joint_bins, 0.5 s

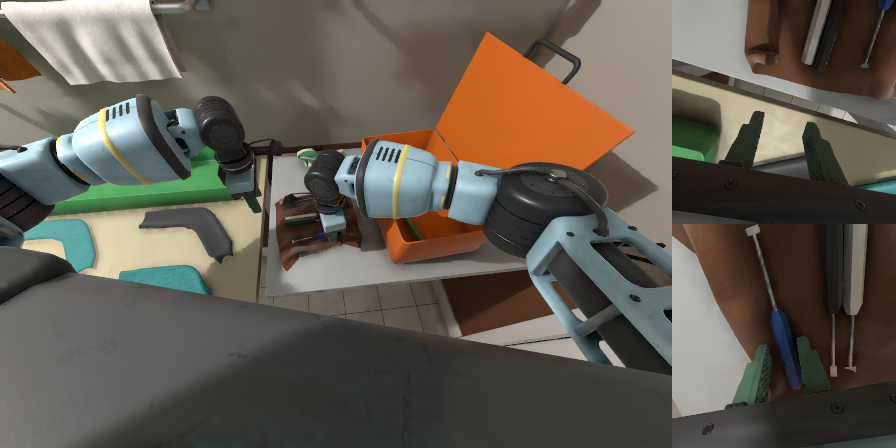R joints 104 -2 -101 74 81 -78 -36, 476 74 798, 1 -1 -100, 91 41 0, 28. L joints 99 51 -80 105 79 -89 -17, 495 265 868, 1 0 -100, -94 -34 0, 41. Torso joints 416. Base. Head 9 57. Camera 178 11 1309, 53 9 -84, 16 -99 0

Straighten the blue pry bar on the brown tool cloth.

128 128 128 128 128 128 128 19 128 128 128 128 128 128 128 96 128 128 128 128 128 128
